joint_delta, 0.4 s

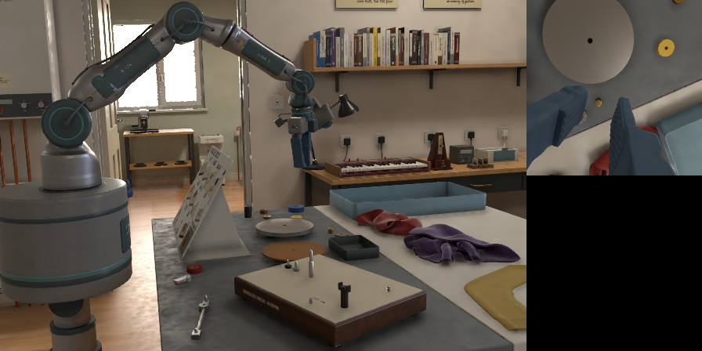R joints -8 46 76 7 53 41, 703 112 219, 7 10 -99, 59 79 12, 27. Torso joints 252. Base. Camera 304 -1512 460, 16 97 -16, 99 -17 -3

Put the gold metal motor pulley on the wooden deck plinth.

R529621425510436520500 B500500500
